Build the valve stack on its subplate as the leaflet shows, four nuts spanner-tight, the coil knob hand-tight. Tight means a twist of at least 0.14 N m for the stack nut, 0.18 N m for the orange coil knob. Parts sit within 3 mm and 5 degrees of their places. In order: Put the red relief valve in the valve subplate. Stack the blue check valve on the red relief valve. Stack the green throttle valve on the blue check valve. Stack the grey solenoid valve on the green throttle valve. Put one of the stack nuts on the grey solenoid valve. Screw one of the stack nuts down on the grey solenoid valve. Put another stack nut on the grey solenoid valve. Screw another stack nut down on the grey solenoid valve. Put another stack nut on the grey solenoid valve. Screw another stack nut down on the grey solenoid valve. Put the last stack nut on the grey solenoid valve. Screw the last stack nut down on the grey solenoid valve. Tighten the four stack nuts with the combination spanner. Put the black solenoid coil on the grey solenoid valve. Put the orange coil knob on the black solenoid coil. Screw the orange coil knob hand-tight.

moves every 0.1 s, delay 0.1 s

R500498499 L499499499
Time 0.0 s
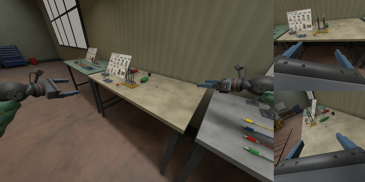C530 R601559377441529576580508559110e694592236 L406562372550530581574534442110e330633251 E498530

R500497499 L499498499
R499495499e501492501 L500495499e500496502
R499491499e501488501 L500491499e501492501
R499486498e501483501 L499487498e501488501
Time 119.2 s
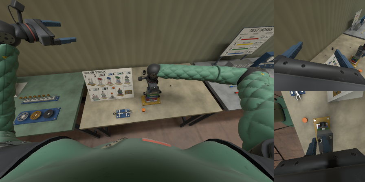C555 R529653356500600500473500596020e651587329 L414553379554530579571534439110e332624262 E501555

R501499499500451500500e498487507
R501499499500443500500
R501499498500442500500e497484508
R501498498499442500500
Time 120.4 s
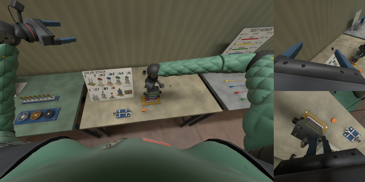C555 R528653356500600500453500412020e650569335 L414553379554530579571534439110e332624262 E501555

R501498499500441500500e493482508
R501499499500442500500
R501498499500442500500
R501499498500441500500e492487507
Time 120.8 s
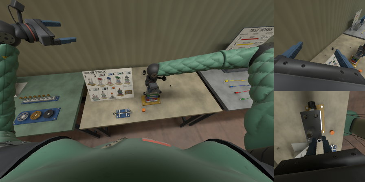C555 R529653356500600500536500407020e648562337 L414554379554530579571534439110e332624262 E501555

R501499499500442500500
R501499499500443500500
R501498499500443500500e494485506
R501498499500444500500
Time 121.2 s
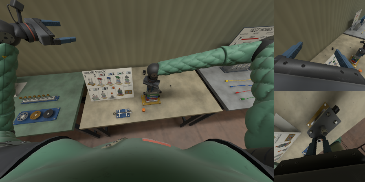C555 R528653356500600500594500465020e647556339 L414553379554530579571534439110e332624262 E501555

R501498499500445500500
R501499498500445500500e492488506
R501499499500445500500
R501499499500460500500
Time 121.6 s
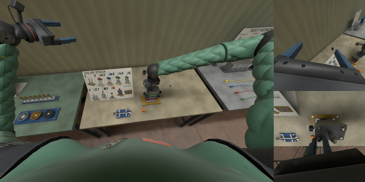C555 R529653355500600500590500544020e644550341 L414553379554530579571534439110e332624262 E501555

R501499499500482500500
hold
hold
R501499498500500500480
hold
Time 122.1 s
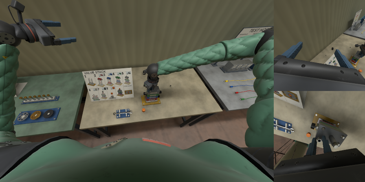C555 R529653356500600500576500565020e643548342 L414554379554530579571534439110e332624262 E501555

R501499499
hold
hold
R501499499500504500500
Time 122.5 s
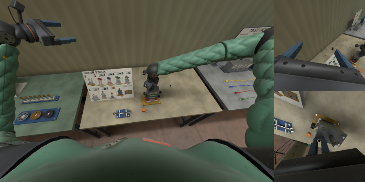C555 R529653356500600500576500565012e643548342 L414554379554530579571534439110e332624262 E501555

R501499499500510501500
R501499499500525501500e500506500
R501499499500543500500
R501499499500553500500
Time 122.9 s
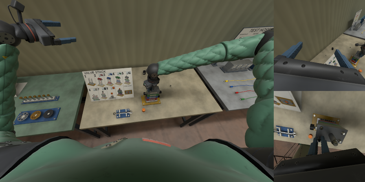C555 R529653356500600500590500544012e644549341 L414553379554530579571534439110e332624262 E501555

R501499499500556500500e502515498
R501499499500556500500
R501499499500555500500
R501499499500555500500
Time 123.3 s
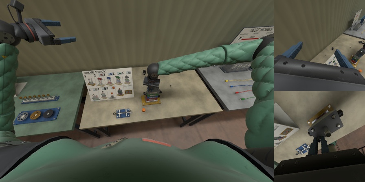C555 R529653356500600500594500465012e646554340 L414553379554530579571534439110e332624262 E501555

R501499499500557500500e500515498
R501499499500557500500
R501499499500557500500
R502499499500558500500e501515497
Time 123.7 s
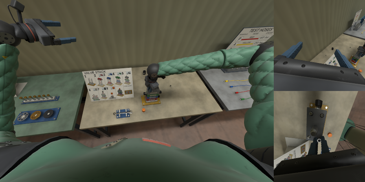C555 R528653356500600500538500407012e648561338 L414553379554530579571534439110e332624262 E501555

R502499499500557500500
R502499499500557499500
R502499498500558500500e500515497
R502499498500559500500
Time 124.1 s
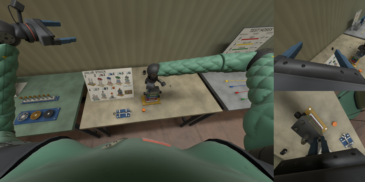C555 R529653356500600500456500410012e650567335 L414553379554530579571534439110e332624262 E501555

R502499498500558500500
R501499498500558500500e499517497
R501499498500558500500
R501499498500558500500e499516497
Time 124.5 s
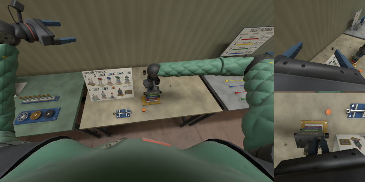C555 R529653356500600501403500475012e651574333 L414553379554530579571534439110e332624262 E501555

R501499498500558500500
R501499498500557500500e499517496
R501499498500559500500
R501499498500558500500e498517496
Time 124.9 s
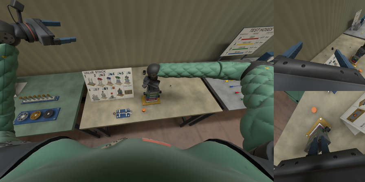C555 R529653356500600500417500556012e651581331 L414553379554530579571534439110e332624262 E501555

R501499498500559501500
R501499498500549500500e498513497
R501499498500527500500
R501499498500509500500
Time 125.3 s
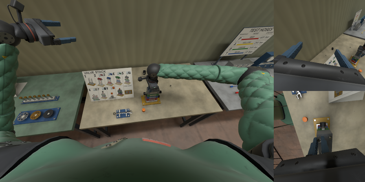C555 R529653356500600500479500598012e651587328 L414553379554530579571534439110e332624262 E501555

hold
hold
R501499498500499500510
R501499498500499500508
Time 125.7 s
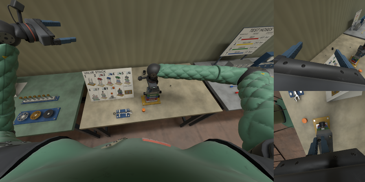C555 R529653356500600500482500598012e651588328 L414553379554530579571534439110e332624262 E501555

hold
hold
R500499499500498500500
R500499499500493500500
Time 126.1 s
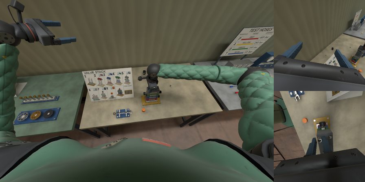C555 R528653356500600500480500598020e651587328 L414553380554530579571534439110e332624262 E501555

R501499499500482500500
R501499499500463500500
R501499499500448501500e498485507
R501498499500442501500
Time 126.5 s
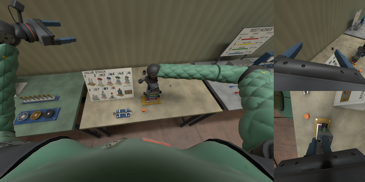C555 R528653356500600500445500584020e651586329 L414553380554530579571534439110e332624262 E501555

R501498499500442500500
R501499499500443500500e495483509
R501499499500442500500
R501498499500441500500
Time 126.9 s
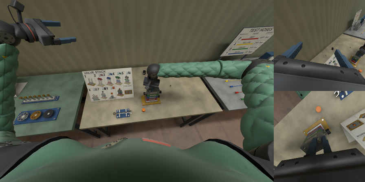C555 R528653356500600500401500514020e651579332 L414553379554530579571534439110e332624262 E501555

R501498499500441500500e495484508
R501499499500442500500
R501499499500443500500
R501499499500442500500e495486507
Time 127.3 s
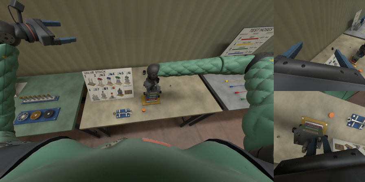C555 R529654356500600500425500434020e650571334 L414553379554530579571534439110e332624262 E501555

R501498499500442500500
R501498499500442500500e495485507
R501499498500442500500
R501498499500441500500e494485507
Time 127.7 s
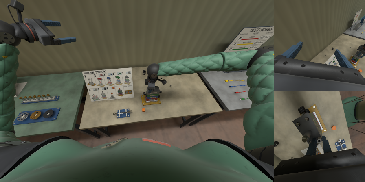C555 R529653356500600500510500401020e649564337 L414553379554530579571534439110e332624262 E501555

R501498499500441500500
R501499499500442500500e493485507
R501499499500442500500
R501499499500443500500e493484507
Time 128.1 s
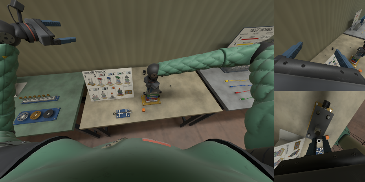C555 R528654356500600500576500435020e647559338 L414553379554530579571534439110e332624262 E501555

R501499499500445500500
R501498499500444500500
R501498499500444500500e492488506
R501499499500445500500
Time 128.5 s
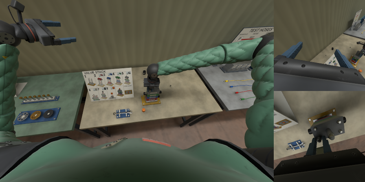C555 R529653356500600500599500511020e645553340 L414553379554530579571534439110e332624262 E501555

R501499499500448500500e491488506
R501499499500467501500
R501498499500489501500
R501498498500498500500
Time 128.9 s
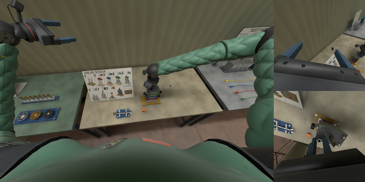C555 R529653356500600500576500565020e644547342 L414553379554530579571534439110e332624262 E501555

hold
R501499499500500500480
hold
hold
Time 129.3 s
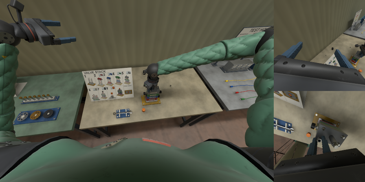C555 R529653356500600500576500565012e643547342 L414553379554530579571534439110e332624262 E501555

hold
R501499499500501500500
R501499499500506500500
R501499499500514500500
R501499499500530500500
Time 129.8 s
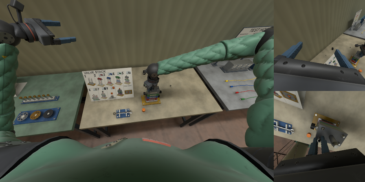C555 R529653356500600500580500561012e643547342 L414553379554530579571534439110e332624262 E501555

R501499499500546500500e501512499
R501499499501554500500
R501499499501555500500
R501499499500555500500e502514498
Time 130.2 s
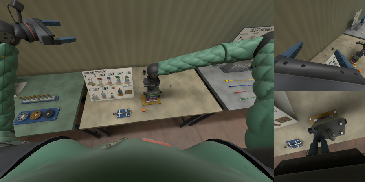C555 R529653356500600500600500499012e645552341 L414553379554530579571534439110e332624262 E501555

R501499499500557500500
R501499499500556500500
R501499499500557500500e502517497
R501499499500559500500
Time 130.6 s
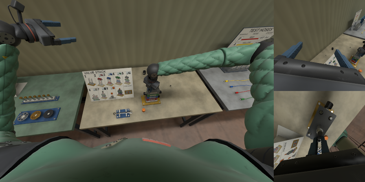C555 R529653356500600500567500426012e647558339 L414553379554530579571534439110e332624262 E501555

R501499499501558500500e502515497
R501499499500558500500
R501499499500558500500
R501499498500558500500e501515497
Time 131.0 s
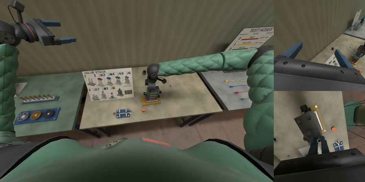C555 R528654356500600500488500401012e649565336 L414553379554530579571534439110e332624262 E501555

R501499498500559500500
R501499498500559500500
R501499498500558500500e501517496
R501499498500558500500
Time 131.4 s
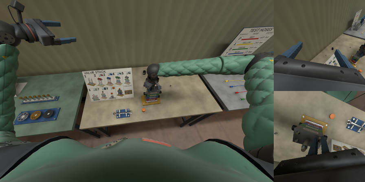C555 R528653356500600500417500445012e650572334 L414553379554530579571534439110e332624261 E501555

R501499498500558500500e499515497
R501499498500557500500
R501499498500558500500
R501499498500559500500e500518495
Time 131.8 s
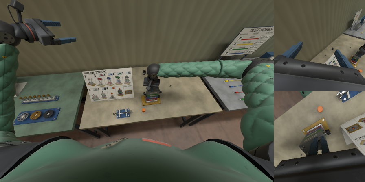C555 R529653356500600500404500526012e651578332 L414553379554530579571534439110e332624262 E501555

R501500498500558500500
R501500498500558500500e498516496
R501500498500558500500
R501500498500542500500
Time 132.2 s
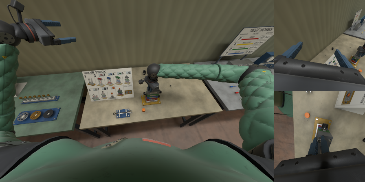C555 R529654356500600500457500590012e651585329 L414553379554530579571534439110e332624262 E501555

R501499498500518500500
hold
hold
R501499498500499500510
R501499498500499500508
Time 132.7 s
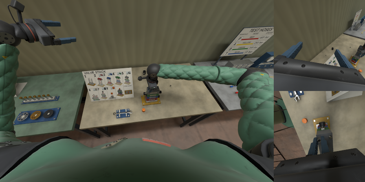C555 R529654356500600500482500598012e651589328 L414553379554530579571534439110e332624262 E501555

hold
R501499499
R501499499500498500500
R501499499500493500500
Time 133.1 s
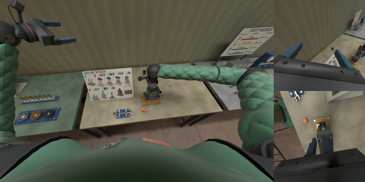C555 R529654356500600500482500598020e651589328 L414553379554530579571534439110e332624262 E501555

R500499499500483500500e498494505
R500499499500465500500
R501499499500450500500e499486507
R501498499500444501500
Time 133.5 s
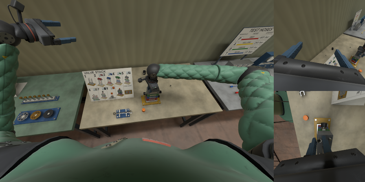C555 R528654356501600500448500585020e651584330 L414553380554530579571534439110e332624262 E501555

R501498499500441501500e498481508
R501499499500441500500
R501499499500442500500
R501499499500441500500e495485508
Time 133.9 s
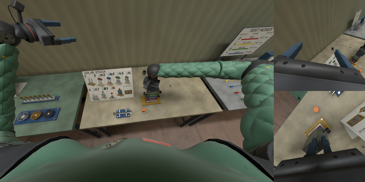C555 R528654356500600500404500527020e651579332 L414553379554530579571534439110e332624262 E501555

R501498499500442500500
R501498499500442500500e495484508
R501499499500441500500
R501499499500441500500e496485507
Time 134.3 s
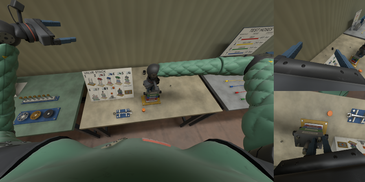C555 R528653356500600500417500445020e650572334 L414553379554530579571534439110e332624262 E501555

R501499498500441500500
R501498499500442500500e495484507
R501499499500442500500
R501498499500441500500e492484508
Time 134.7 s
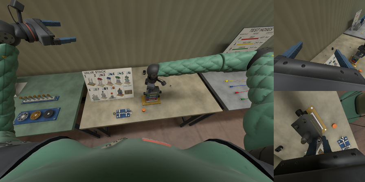C555 R528654356500600500498500400020e648564337 L414553379554530579571534439110e332624262 E501555

R501499498500441500500
R501498499500441500500
R501498499500441500500e492485507
R501499499500442500500
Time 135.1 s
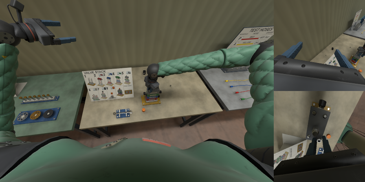C555 R528653356500600500566500425020e647559338 L414553379554530579571534439110e332624262 E501555

R501499499500442500500e492485507
R501499499500442500500
R501498499500444500500
R501499499500444500500e493487506
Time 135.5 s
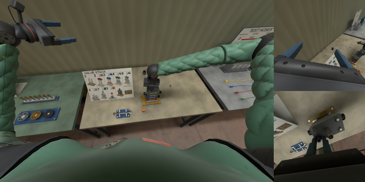C555 R529654356500600500600500500020e645553341 L414554379554530579571534439110e332624262 E501555

R501499499500448500500
R501498499500468501500
R501499498500487500500
hold
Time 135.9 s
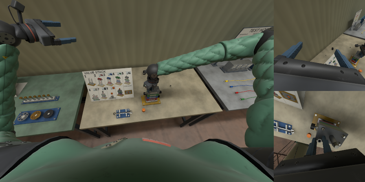C555 R529654356500600500577500564020e643548342 L414554379554530579571534439110e332624261 E501555

hold
R501499500500500501480
hold
hold
